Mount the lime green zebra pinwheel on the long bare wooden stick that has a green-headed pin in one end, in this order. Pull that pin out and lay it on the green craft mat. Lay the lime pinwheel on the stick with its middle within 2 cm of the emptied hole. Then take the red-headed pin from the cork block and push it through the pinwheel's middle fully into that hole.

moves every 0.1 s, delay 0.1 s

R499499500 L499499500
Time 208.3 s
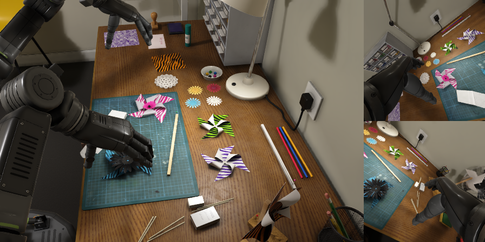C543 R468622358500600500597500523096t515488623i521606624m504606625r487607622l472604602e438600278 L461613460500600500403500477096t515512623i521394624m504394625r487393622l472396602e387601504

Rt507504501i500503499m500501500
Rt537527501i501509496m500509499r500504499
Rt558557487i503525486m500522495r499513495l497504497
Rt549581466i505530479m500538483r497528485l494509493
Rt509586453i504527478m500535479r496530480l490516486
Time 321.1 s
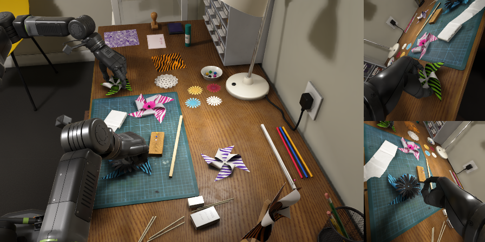C543 R467656382500600500557500582000t533578594i529610621m505540564r490537559l478538555e449624284 L439669488508600502413506549036t515489624i515420625m506456572r490460564l478461558e340630516

L503491498500500501500t500499500
L505490498500500502500l501500501
L506490498500500503500
L507489497499500503500
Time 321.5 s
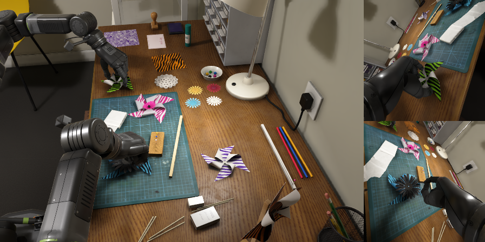C543 R467656382500600500557500582000t533578594i529610621m505540564r490537559l478538555e449624284 L441666488506600502413505549035t515488624i515419625m506456573r490460564l479461559e342628517

L507490497499500503500
L507490497499500503500
L506491498500500503500
L505491498500500502500e511491501
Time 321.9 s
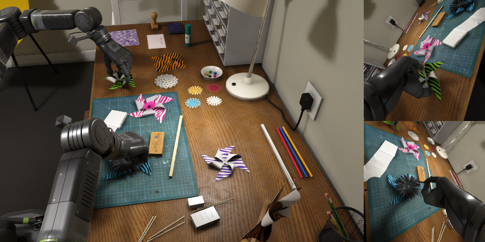C543 R467656382500600500557500582000t533578594i529610621m505540564r490537559l478538555e449624284 L444662487502600500413501549035t515488624i515419625m506456573r490460565l479461559e347626517

L503494498e507493501
Le504496501
L499499499
hold
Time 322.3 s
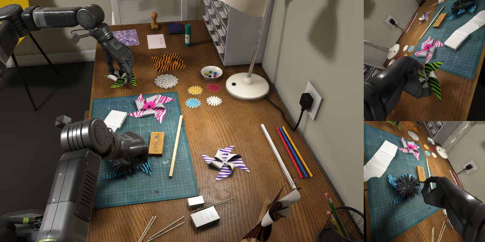C543 R466656382500600500557500582000t533578594i529610621m505540564r490537559l478538555e449623284 L445661487500600500413500549035t515488624i515419625m506456573r490460565l479461559e350623517

hold
hold
L501493498
L504488495
L510482491
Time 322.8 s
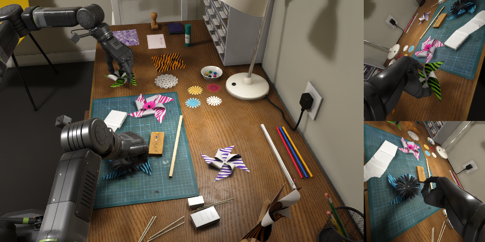C543 R466656382500600500557500582000t533578594i529610621m505540564r490537559l478538555e449623284 L445660487500600500413500549035t515488624i515419625m506456573r490460565l479461559e350623517

L514481487500499500500
L518484484501495500500
L521490480502491499500e523483495
L528495475502487498500e529478493
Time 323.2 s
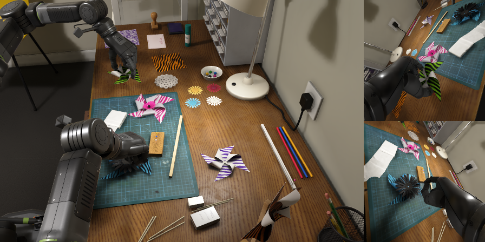C543 R467656382500600500557500582000t533578594i529610621m505540564r490537559l478538555e449623284 L450654483500600500412500547035t515488624i515419625m506456573r490460565l479461559e357619517

L533498470502485498500e535478491
L536499468502484498500e541477487
L536500467502484498500
L537500468503484498500
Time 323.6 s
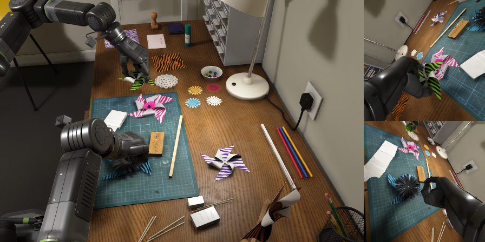C543 R467656382500600500557500582000t533578594i529610621m505540564r490537559l478538555e449624284 L463653473502600503405501530035t515488624i515419625m506456573r490460565l479461559e370611514

L536500468502484498500
L536500468502484498500
L536500467502484497500
L537500467503484497500e547484462
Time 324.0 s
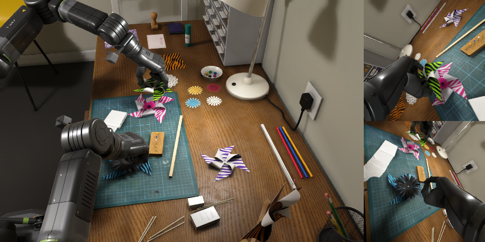C543 R467656382500600500557500582000t533578594i529610621m505540564r490537559l478538555e449624284 L478654461502600507400502508035t515488624i515419625m506456573r490460565l479461559e388603505

L535500469503485497500e544487460
L530501474502485498500e537490462
L524504478502487498500
L517510485501491499500
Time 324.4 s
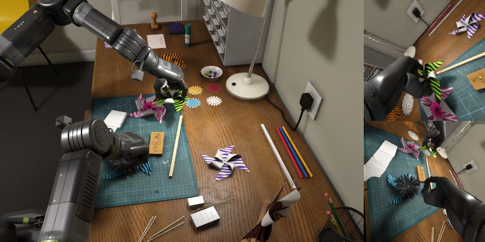C543 R467656382500600500557500582000t533578594i529610621m505540564r490537559l478538555e449624284 L493654449503599511401505488035t515488624i515419625m506456573r490460565l479461559e405597491

L511513490
L505516496
L501517498
L499516500
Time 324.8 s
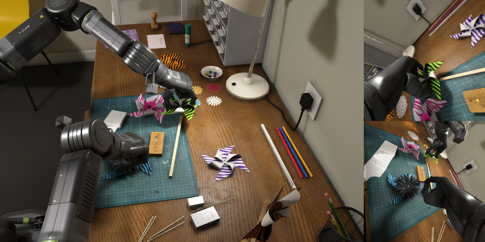C543 R467656382500600500557500582000t533578594i529610621m505540564r490537559l478538555e449624284 L499659445503599512402505480035t515488624i515419625m506456573r490460565l479461559e412599484

L499513500
L499507500
L499503500
hold
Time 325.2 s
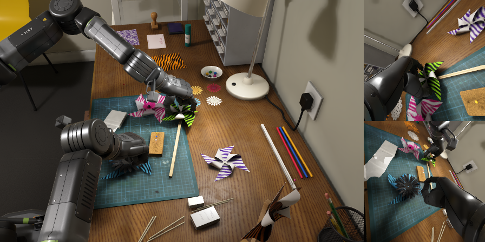C543 R467656382500600500557500582000t533578594i529610621m505540564r490537559l478538555e449624284 L499665445503599512402505480035t515488624i515419625m506456573r490460565l479461559e413602485

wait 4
L499498501
hold
L499499501
L499499501
